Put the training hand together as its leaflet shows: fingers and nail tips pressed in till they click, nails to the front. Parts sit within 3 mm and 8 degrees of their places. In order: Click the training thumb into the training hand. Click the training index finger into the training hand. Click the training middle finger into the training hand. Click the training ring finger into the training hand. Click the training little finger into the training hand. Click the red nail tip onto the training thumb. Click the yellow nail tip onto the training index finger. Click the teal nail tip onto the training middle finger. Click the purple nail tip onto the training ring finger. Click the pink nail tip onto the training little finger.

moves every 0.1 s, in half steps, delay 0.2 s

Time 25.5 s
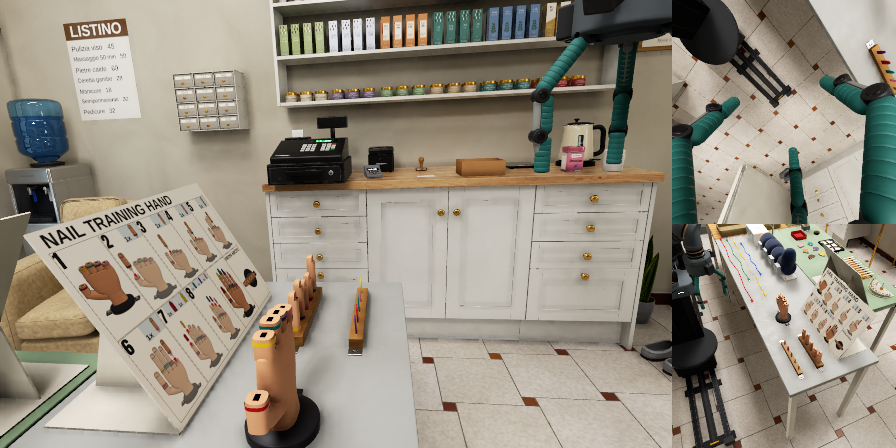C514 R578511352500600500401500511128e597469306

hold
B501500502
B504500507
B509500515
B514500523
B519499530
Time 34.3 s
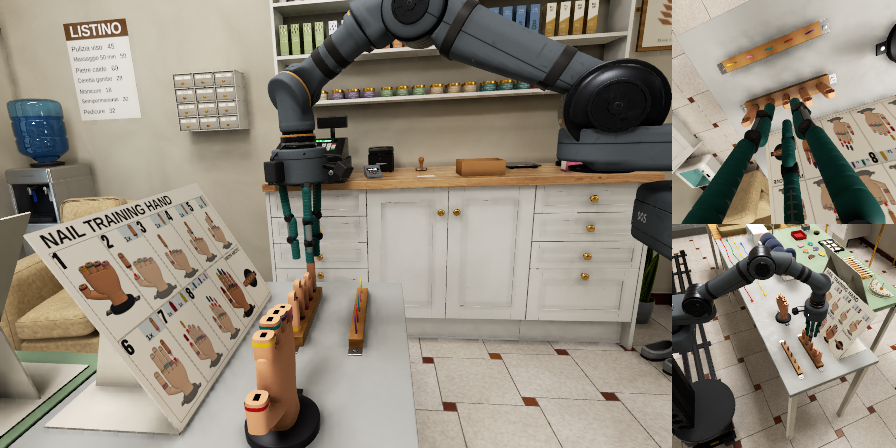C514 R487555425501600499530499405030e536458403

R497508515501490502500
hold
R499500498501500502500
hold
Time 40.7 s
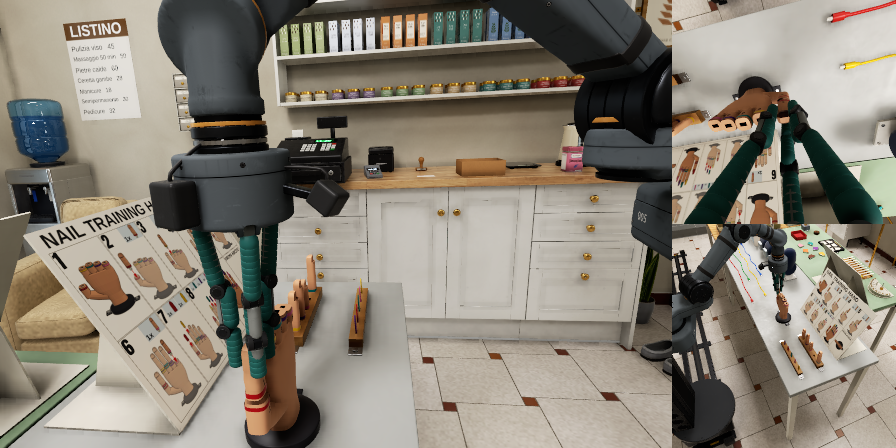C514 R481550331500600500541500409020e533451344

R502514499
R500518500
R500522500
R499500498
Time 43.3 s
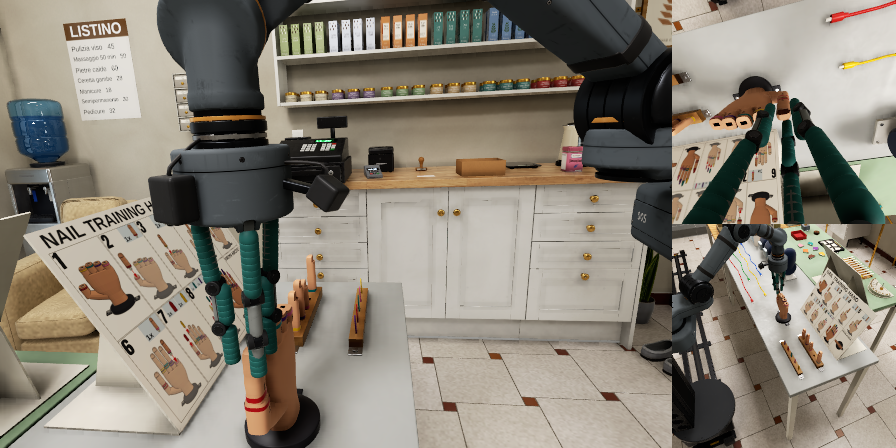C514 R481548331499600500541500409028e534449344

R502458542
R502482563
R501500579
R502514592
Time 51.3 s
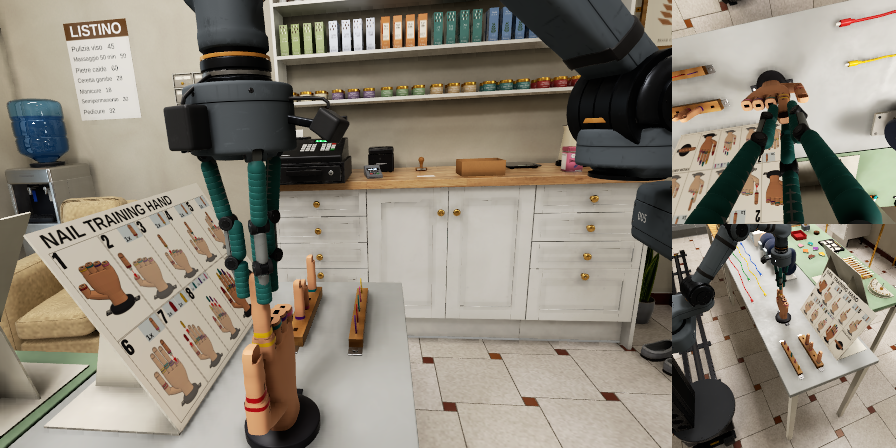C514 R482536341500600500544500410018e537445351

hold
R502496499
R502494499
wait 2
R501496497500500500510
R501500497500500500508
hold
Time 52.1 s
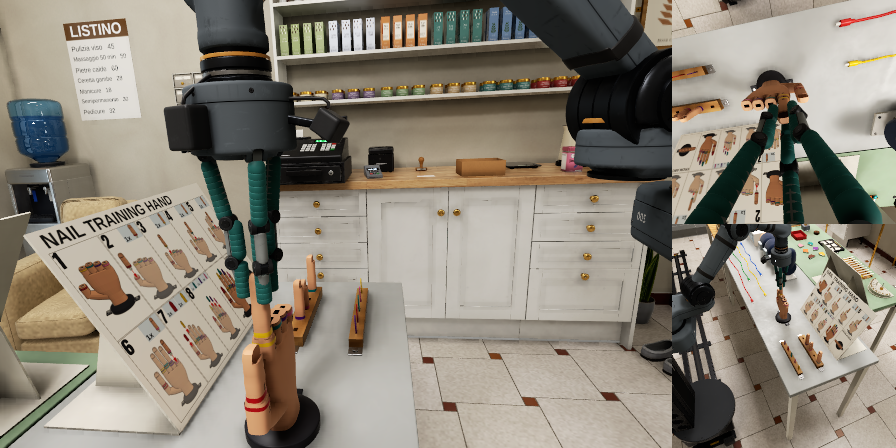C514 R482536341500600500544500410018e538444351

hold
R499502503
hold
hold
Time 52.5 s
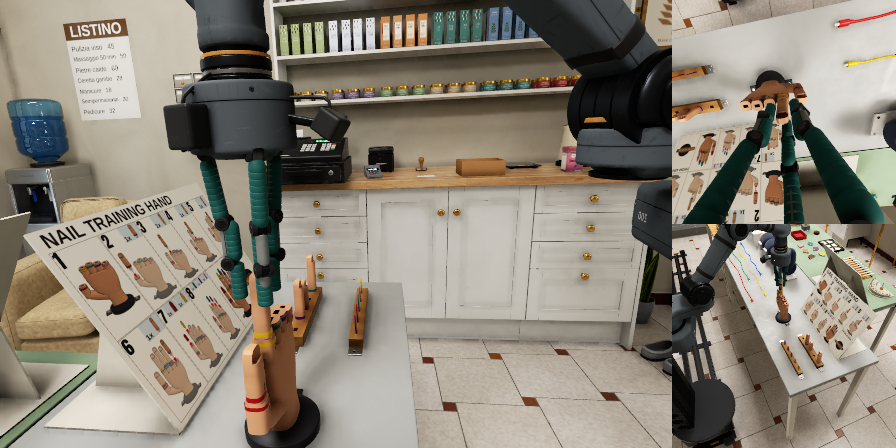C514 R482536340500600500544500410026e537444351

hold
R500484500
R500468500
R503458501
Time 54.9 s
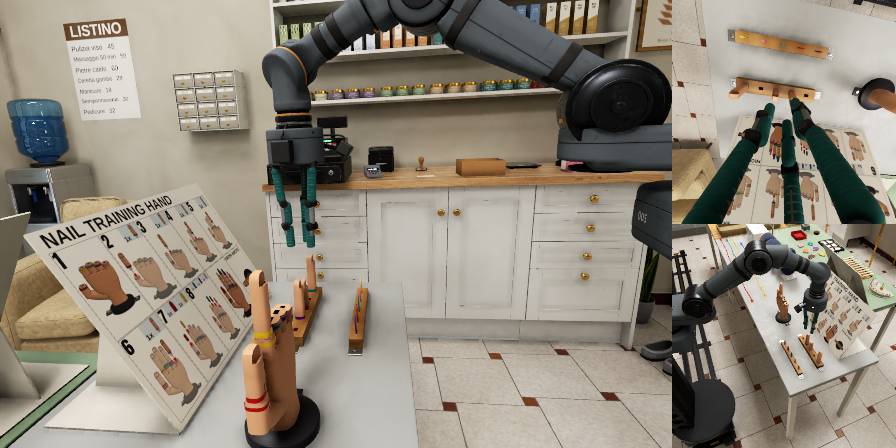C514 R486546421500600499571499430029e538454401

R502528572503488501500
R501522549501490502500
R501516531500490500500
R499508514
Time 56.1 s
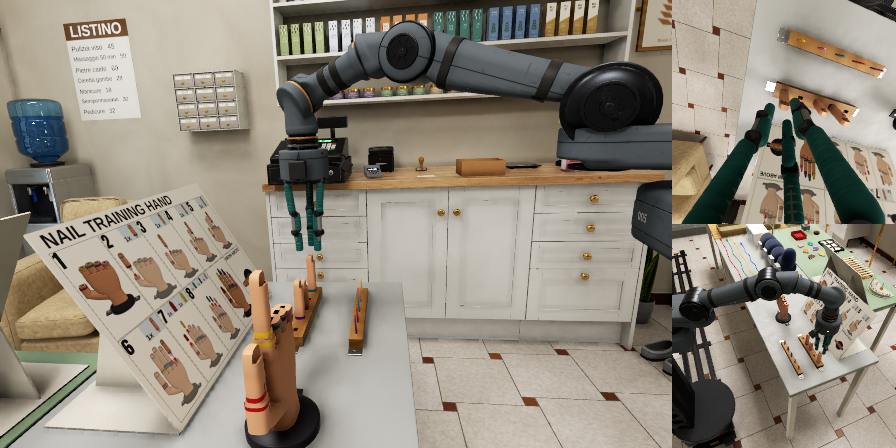C514 R487556444500600500580500440029e537470416

R500548500
R500542500
R500528500
R501514502500500500480
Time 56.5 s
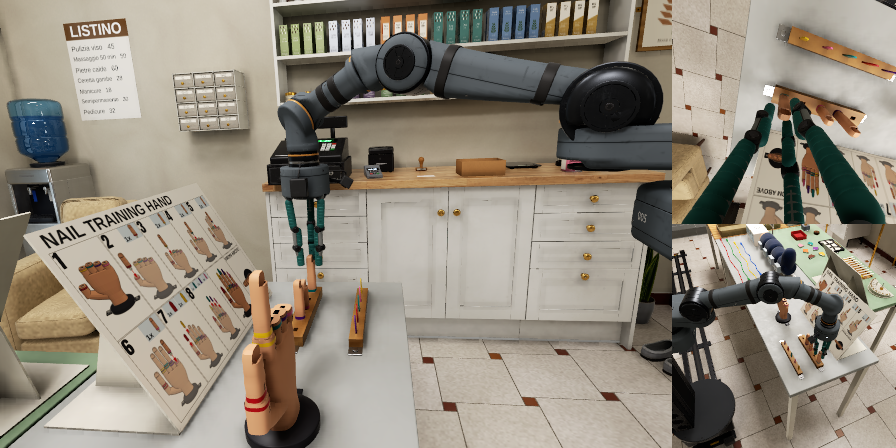C514 R487565444500600499580499440029e536474417

R498506501
hold
R500502500
hold
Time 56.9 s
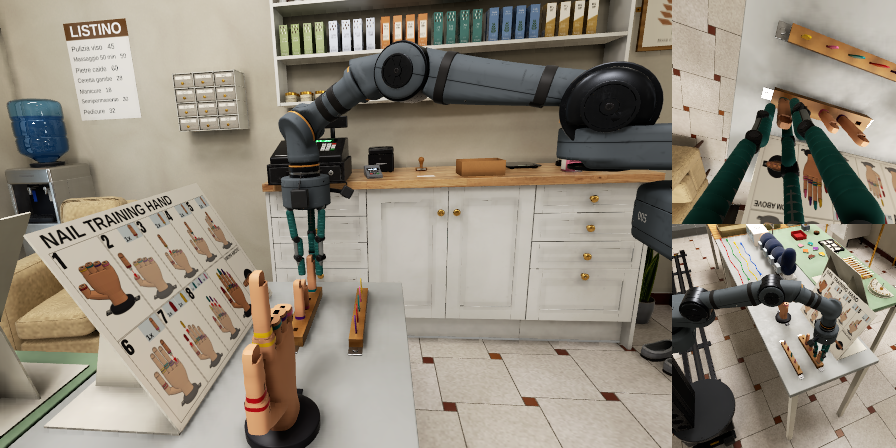C514 R487569444500600499580499440025e535476417

hold
hold
hold
R500486500
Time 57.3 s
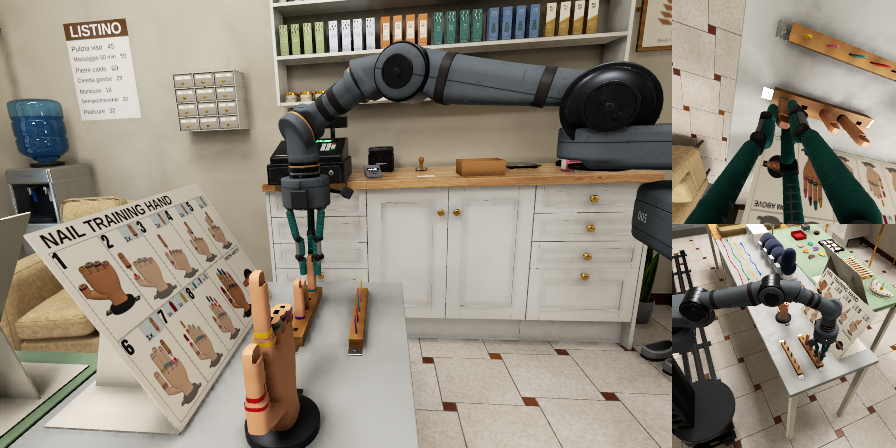C514 R487569444500600500580500440019e535476417

R502470499
R507458492
R513456477
R515454456
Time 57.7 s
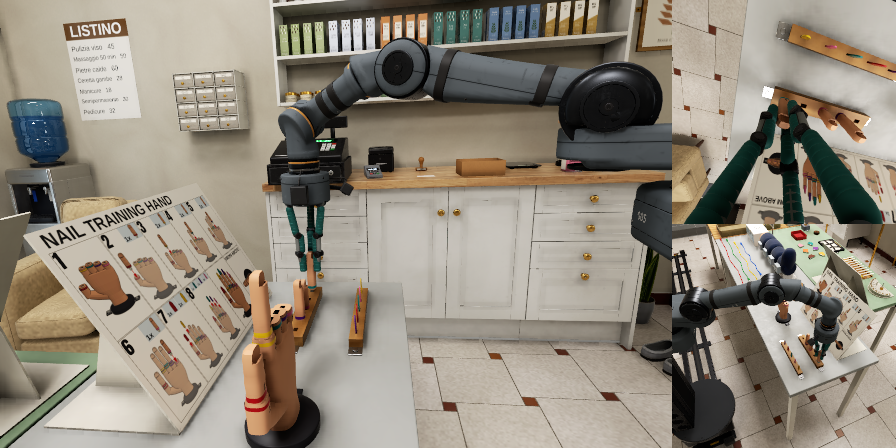C514 R487566444500600499580500440019e536474417

R516454437
R515454422
R514456413
R507456403
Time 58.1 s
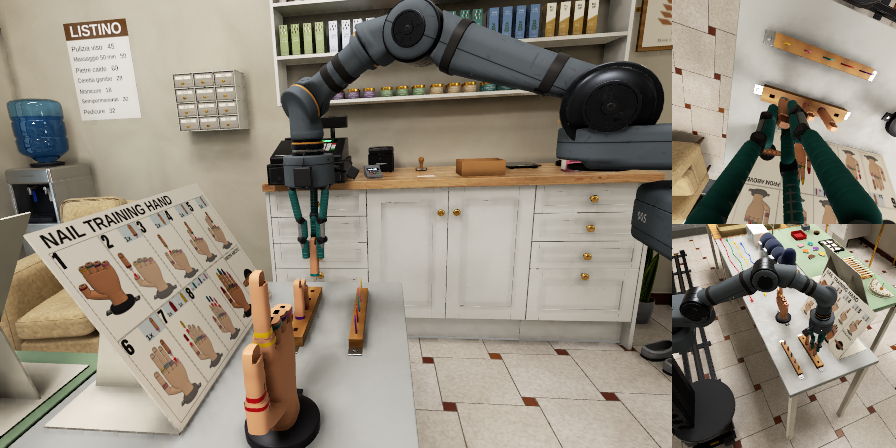C514 R490557436499600500580500440019e539460411

R501458397
R496460395501500497500
R492460396
R487460396
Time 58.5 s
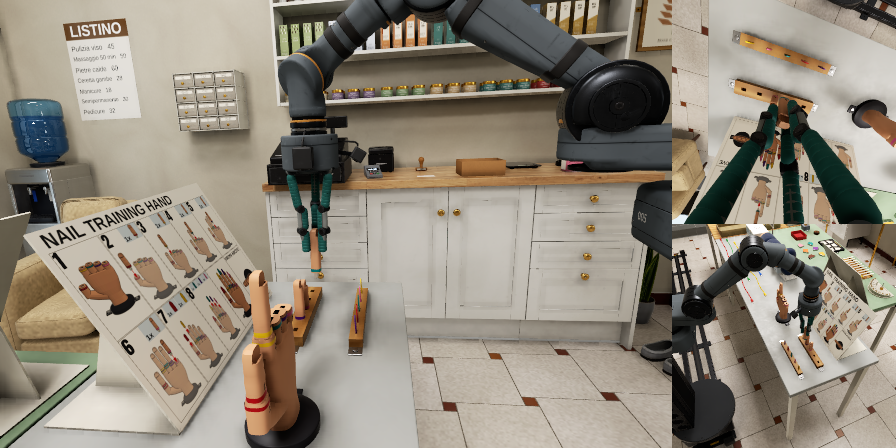C514 R492547416499600500580500440019e542447398

R484462395
R483464396
R482466394
R480468395
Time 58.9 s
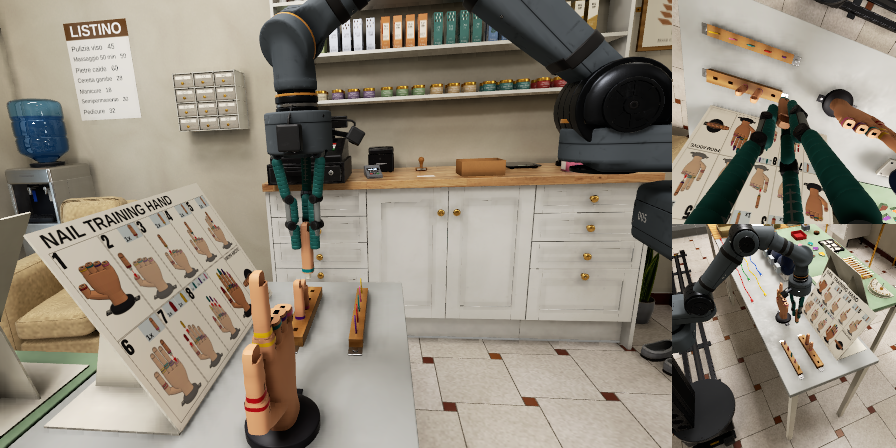C514 R490539393500600501580500440019e543441383

R481470397
R481474401
R483476405
R484482415
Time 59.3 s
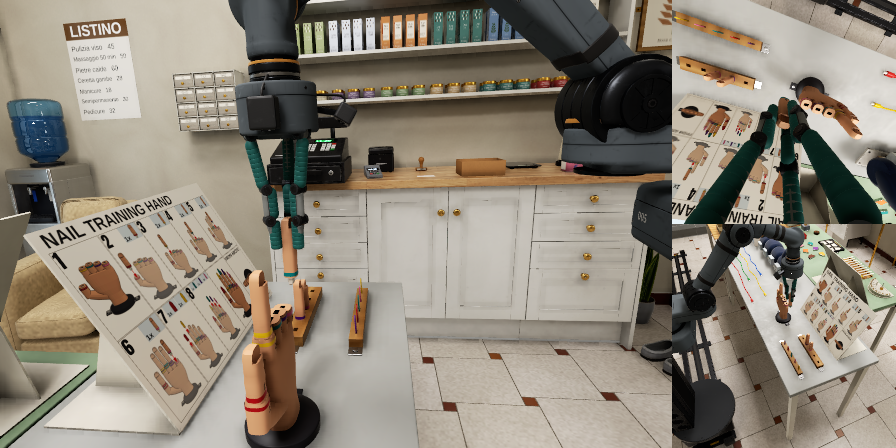C514 R486531370500600500580500440019e542440370

R486490428
R490502448
R495510469
R497508486
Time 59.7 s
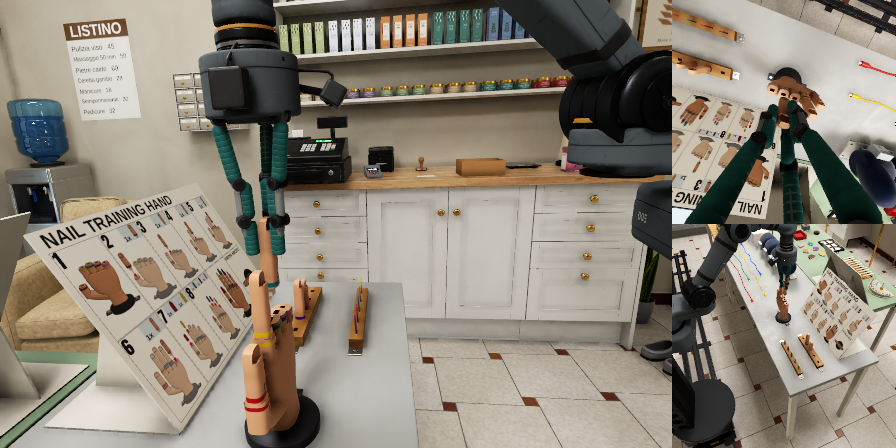C514 R483527351501600500580500440019e539442359

hold
hold
hold
hold
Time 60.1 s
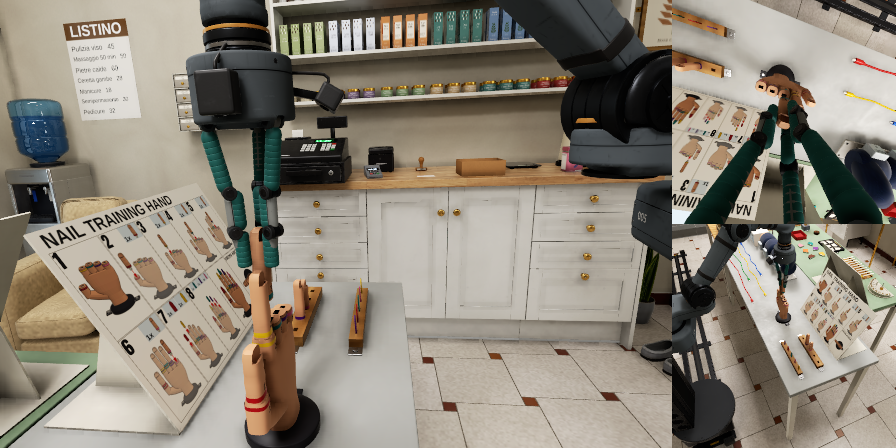C514 R482529347500600500580500440019e538443356

hold
R505504502500498500500
R508506502502494499500
R507508501
R502508499
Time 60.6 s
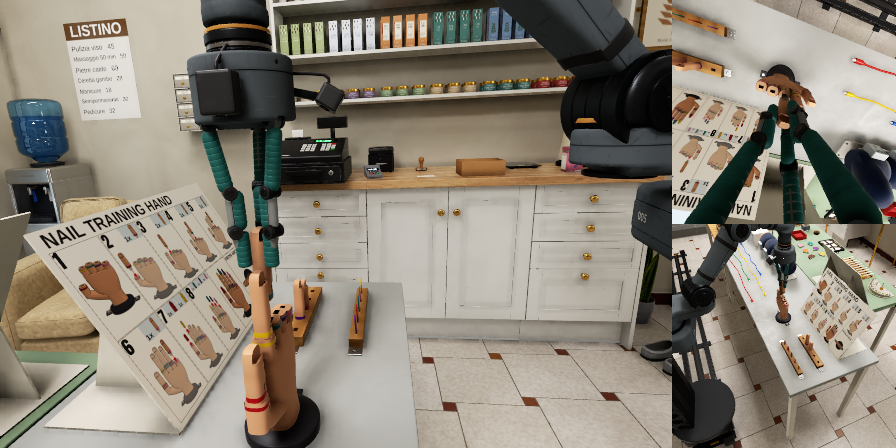C514 R482529347500600500580500440019e539443356

R500510500
R500510500
R500510500
R500510500
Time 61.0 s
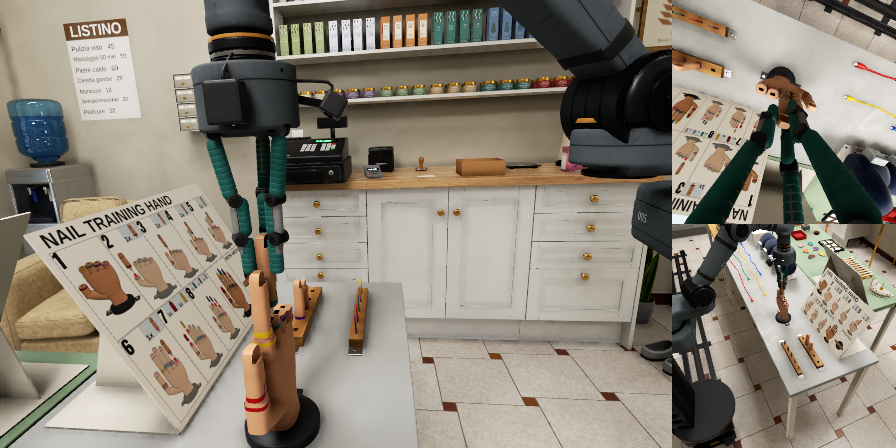C514 R483531347501600501582500442019e539443356

R500512500
R503512501
R501516502500500500500
R500516500
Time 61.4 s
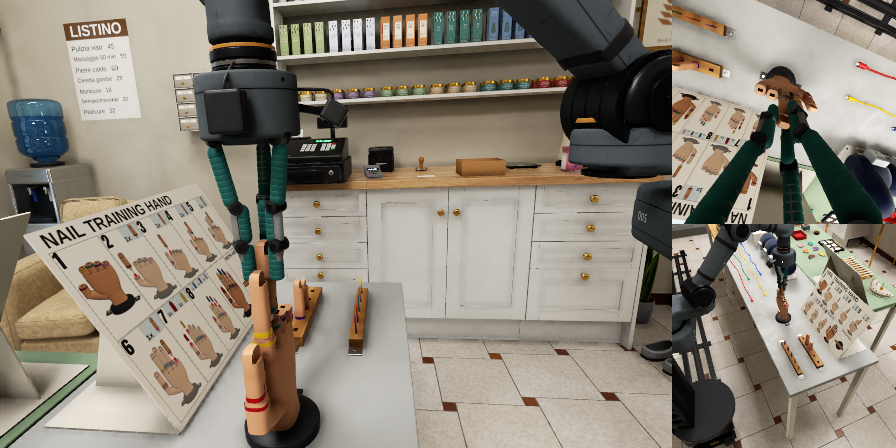C514 R483533347500600501582500442019e538443356

R502514499
R502514499
R501518502
R500522500
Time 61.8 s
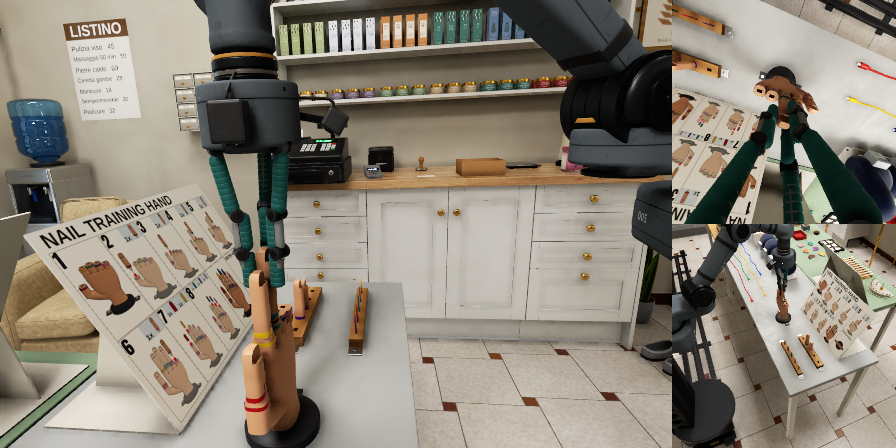C514 R483535347500600501582500443019e538444356

R497502499500500500500
R500502500
hold
R500502500500502500500
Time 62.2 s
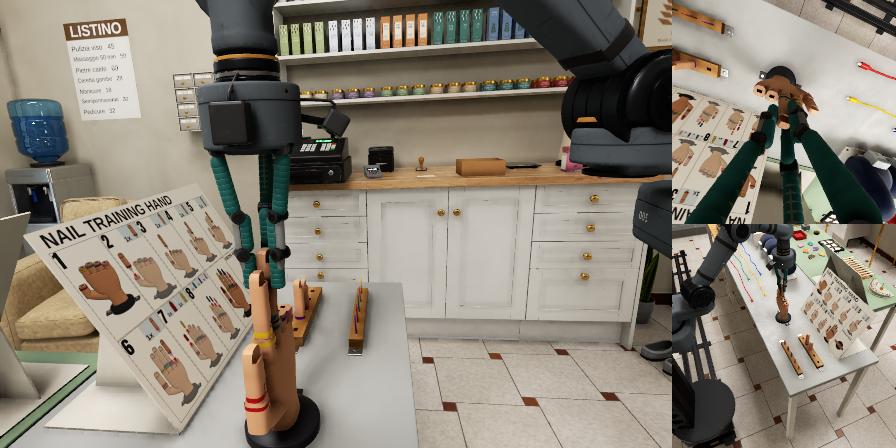C514 R483535347500600500582501443019e538444356

hold
hold
R502498499
R502496499
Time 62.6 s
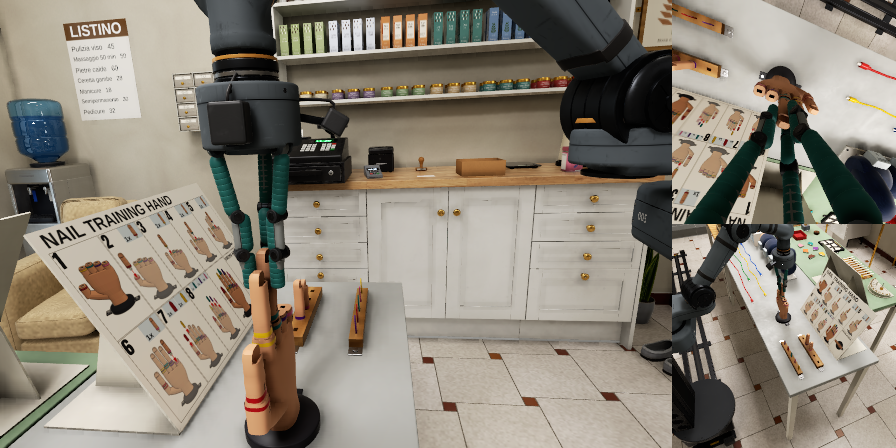C514 R483535347500600500582500442019e538444356

hold
hold
R500486500502502499500
R500476500
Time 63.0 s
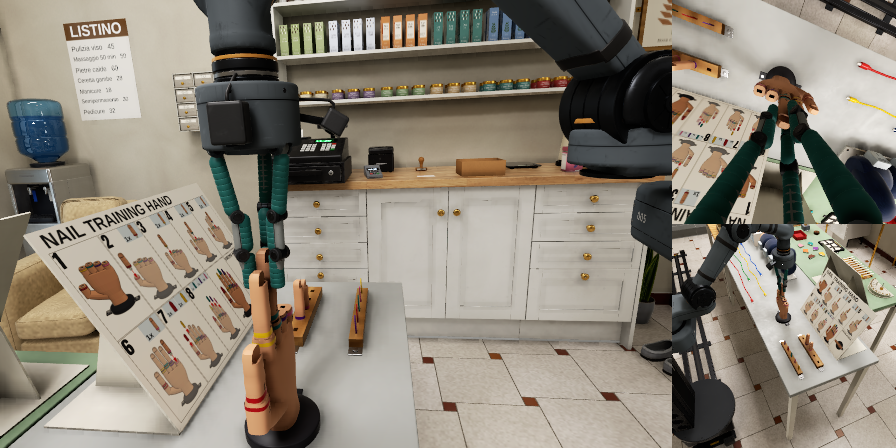C514 R483535347500600501582500442019e538443356

R501470502
R503468501
R501486502
hold
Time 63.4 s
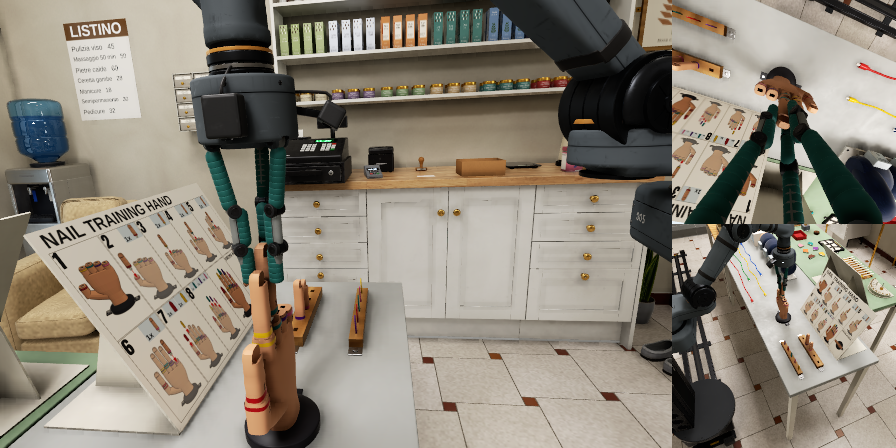C514 R483532347501600501582500442019e538443356

hold
hold
hold
hold
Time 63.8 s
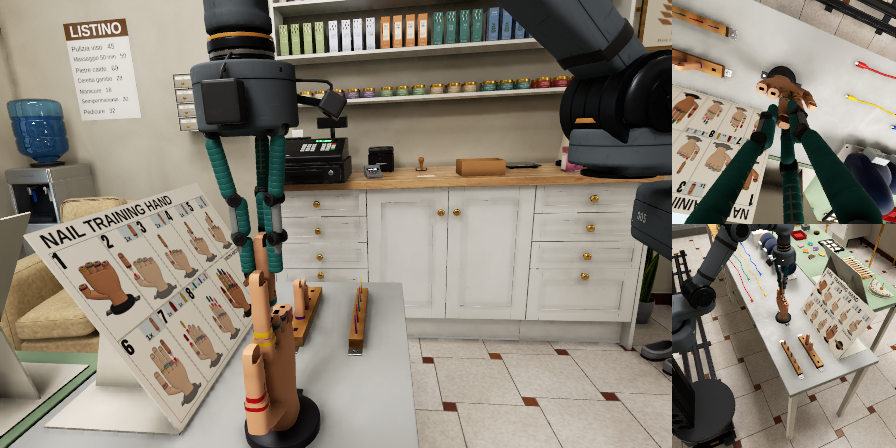C514 R483531347500600501581500442019e539443356

R500502500
R500506500
R500510500
R500512500
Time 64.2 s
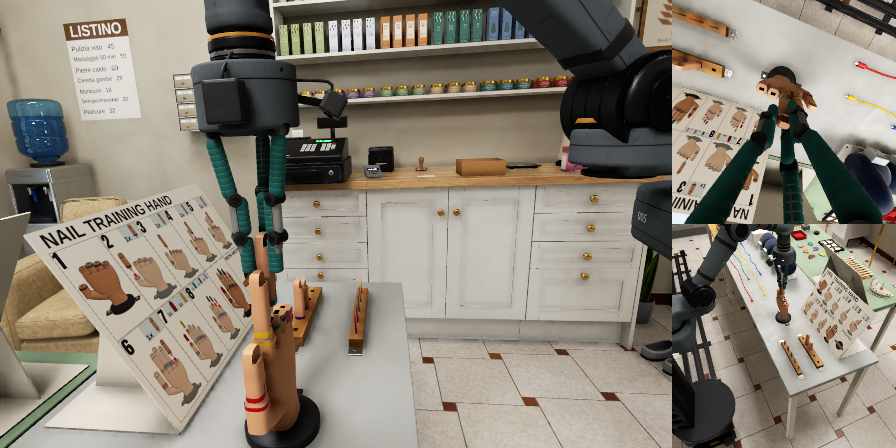C514 R483531347500600501581500442019e539443356

R500512500
R502512499
R501514502
R501518502
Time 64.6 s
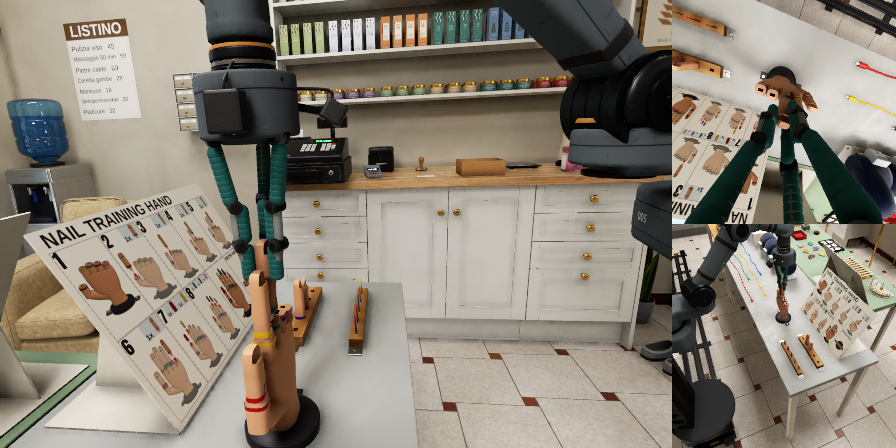C514 R483533347500600501581500442019e538443356

R500524500
R500528500
R497502499
hold
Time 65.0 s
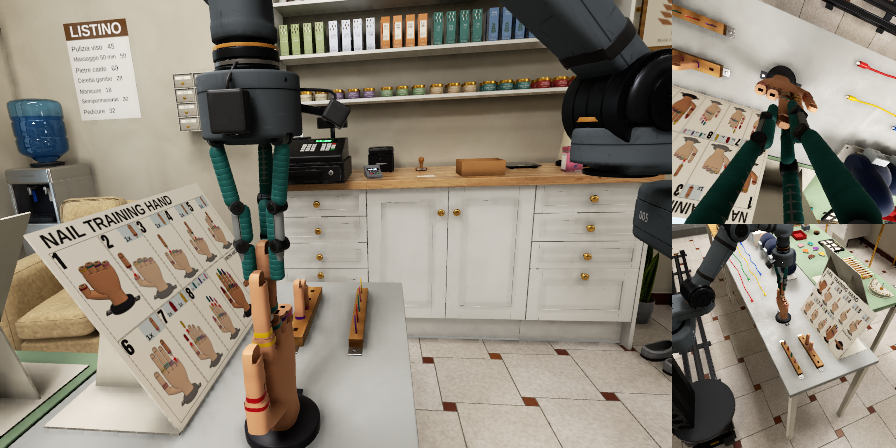C514 R483533347499600501582501442019e539443356

hold
R501502502499500503500
hold
hold
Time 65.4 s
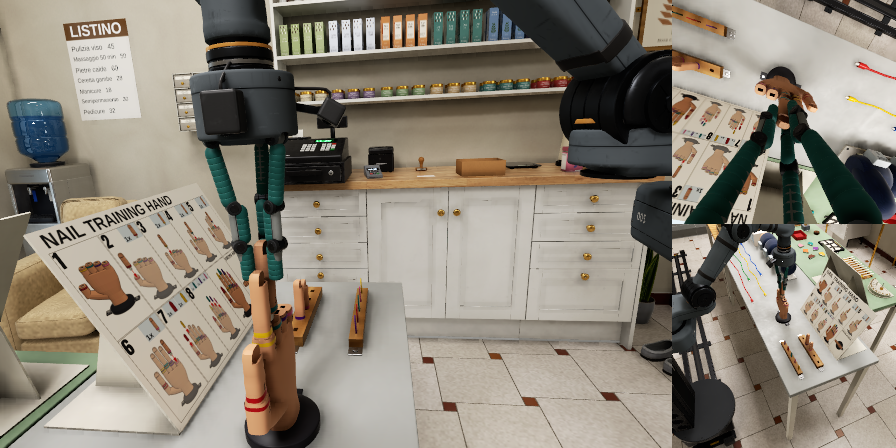C514 R483533347501600501581500442019e538444356

R500500500
R500496500502500499500
hold
R500498500
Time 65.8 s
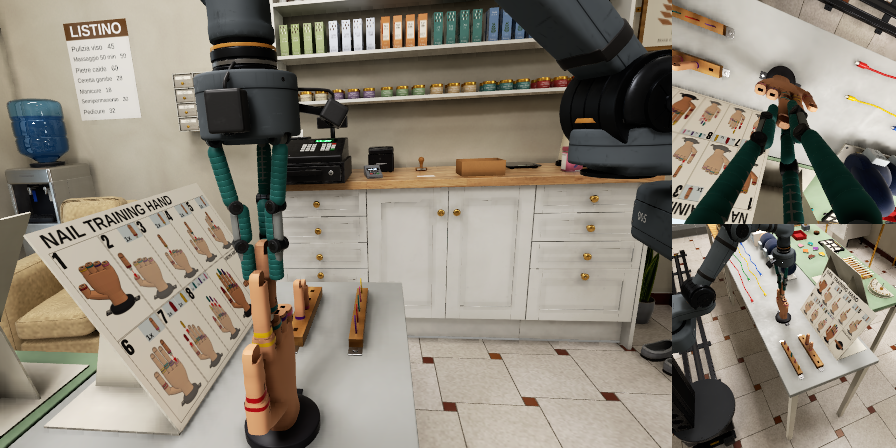C514 R483533347500600500581500442019e539443356

hold
hold
R500502500
R500504500
R500504500500494500500
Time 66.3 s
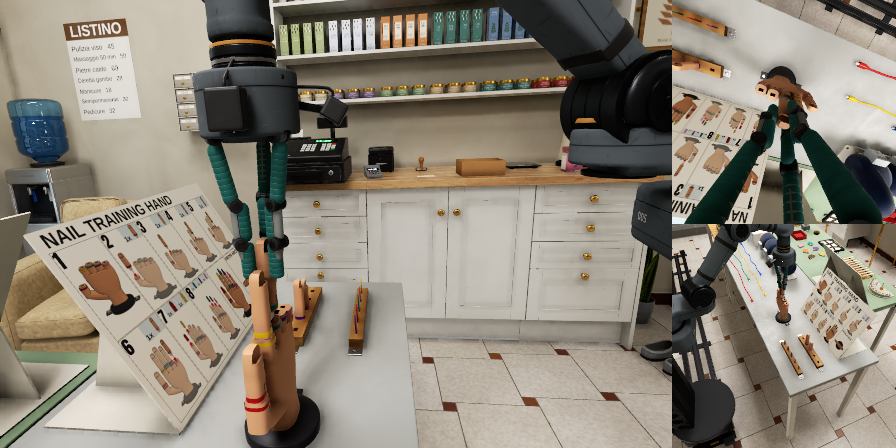C514 R483532347500600501581500442019e539443356

R500502500500488500500
R500500500500486500500
R500500500499490498500
R500500500500500500500
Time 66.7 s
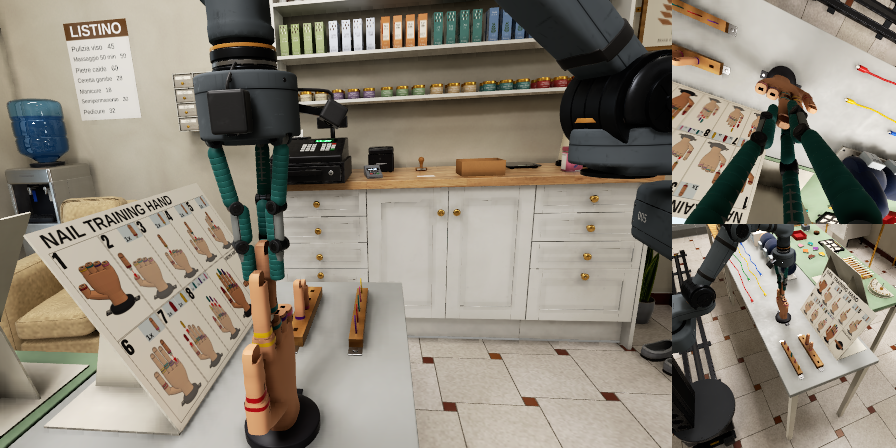C514 R483533347500600501585501447019e539443356

R500500500500512500500
R500500500500518500500
R500500500500520500500
R500500500500518500500
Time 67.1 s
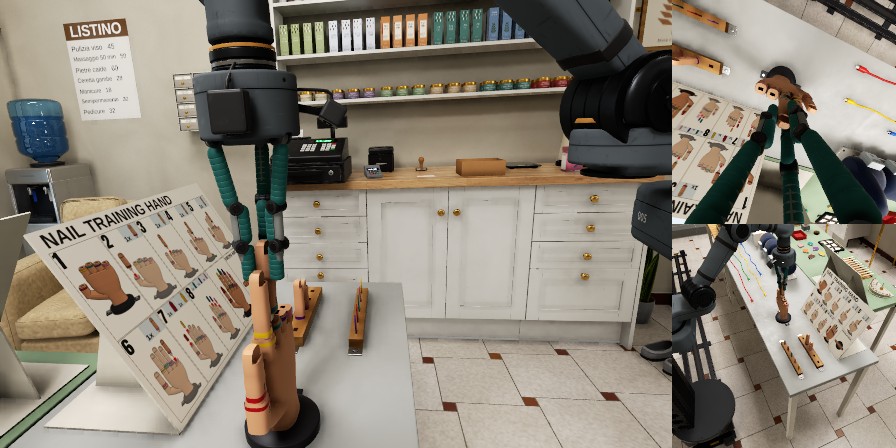C514 R483533347500600501583500444019e538443356

R500500500500514500500
R500502500500498500500
R500502500500484500500
R500502500500486500500
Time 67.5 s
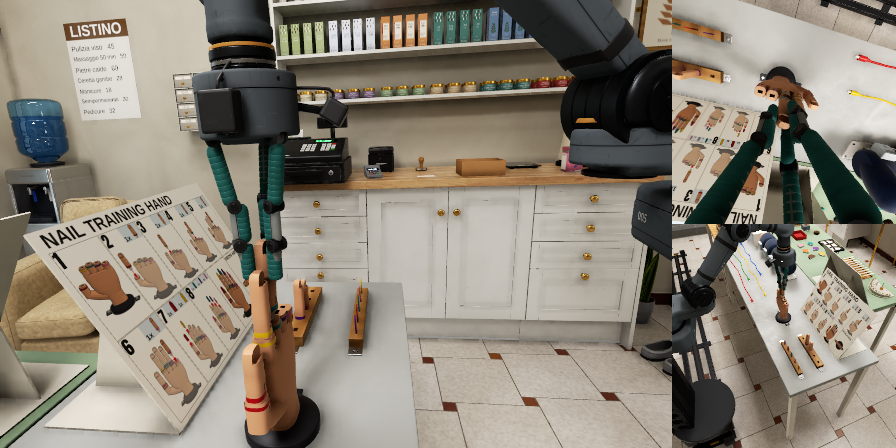C514 R483532347500600501576500435019e538443356

hold
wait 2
R500506500
R500510500
R500514500
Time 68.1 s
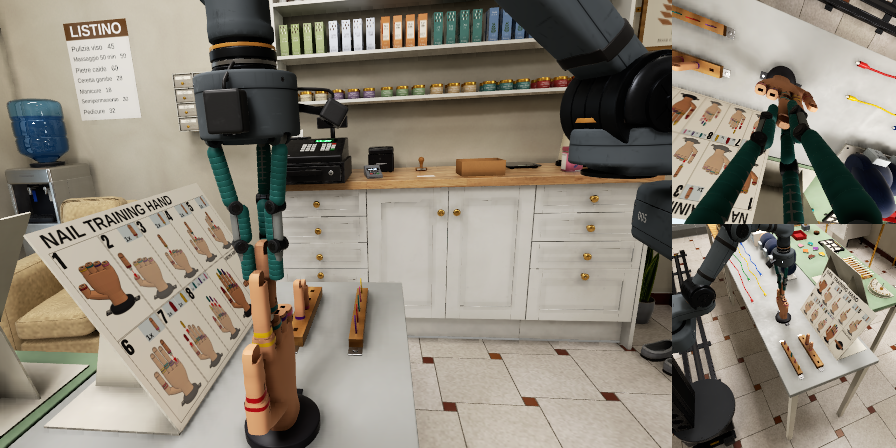C514 R483533347500600501581500442019e539443356

R500518500
R500524500
R500528500
R497502499
